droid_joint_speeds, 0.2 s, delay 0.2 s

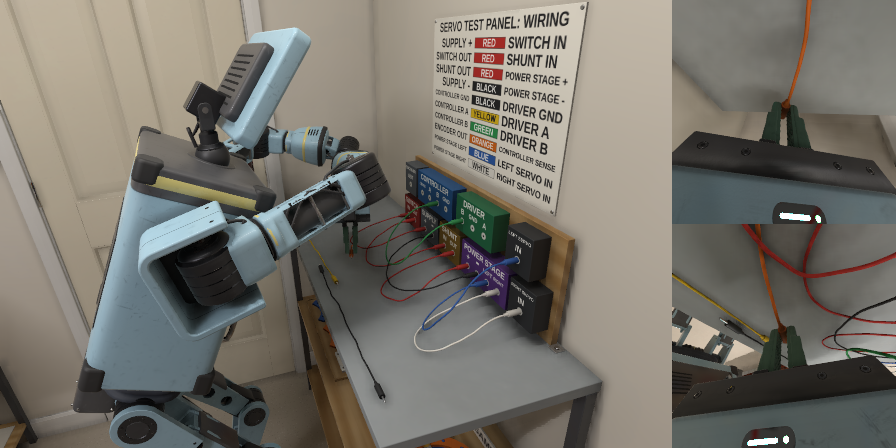R joints 130 -11 -109 72 -65 99 12, 429 44 57, -18 -39 -90, 91 -42 0, 10. L joints 127 51 -109 84 -108 83 -80, 611 438 56, 20 38 -90, -90 44 -2, 10. Torso joints 406. Base. Camera 49 -897 594, 31 86 -41, 93 -37 -7

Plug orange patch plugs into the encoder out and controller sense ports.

[0.16, 0.06, 0.37, 0.14, -0.30, 0.20, -0.30, 1.00, 0.26, 0.54, 0.03, 0.90, -0.02, 0.34, 0.25, 1.00, -0.007, 0.000, 0.000, 0.00]
